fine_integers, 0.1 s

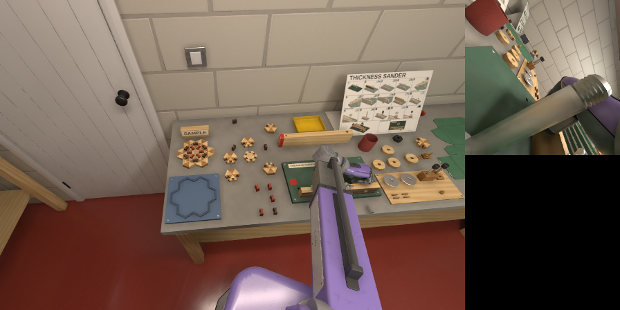R 630 -167 45, -19 -53 -83, 33 -83 46, 3, tips 16 32 122, 16 65 122, 6 36 87, -8 32 78, -18 32 70. Base. Camera 27 196 831, 57 20 -80, 33 -94 0
62960,-16732,4529,25596,3688,-3734,344,1570,3230,12233,1589,6515,12248,641,3632,8708,-848,3166,7847,-1794,3243,6981,0,0,0

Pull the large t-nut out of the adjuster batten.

62969,-16741,4539,25606,3677,-3744,0,1570,4130,11933,1589,5815,12148,641,3532,8508,-848,3066,7547,-1794,3243,6881,-9,0,-2
